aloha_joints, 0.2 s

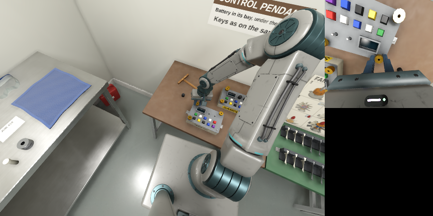R joints 8 43 27 124 -49 24 -138, 455 101 65, 0 0 -100, -28 96 0, 24. Torso joints 572. Base. Camera -15 171 785, 45 16 -88, 33 -94 0
[0.145, 0.749, 0.469, 2.161, -0.856, 0.422, -2.407, 0.22, 0.572, 0.000, 0.000, 0.000]

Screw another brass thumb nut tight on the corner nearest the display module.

[0.067, 0.724, 0.366, 2.160, -0.709, 0.375, -2.052, 0.18, 0.572, 0.000, 0.000, 0.000]
